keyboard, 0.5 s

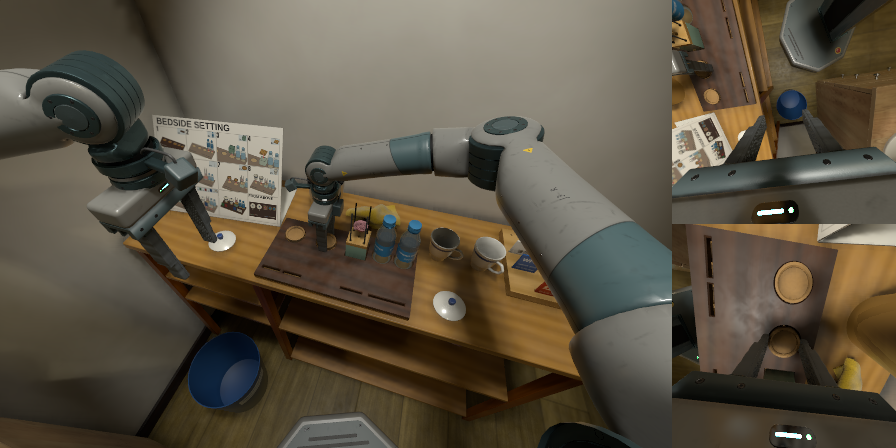R -27 614 494, 0 100 0, 29 0 96, 57. L -241 373 269, 0 100 0, -30 0 -96, 68. Base. Camera 650, 0 74 67, 100 0 0

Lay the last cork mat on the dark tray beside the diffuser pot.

R> f1 z11
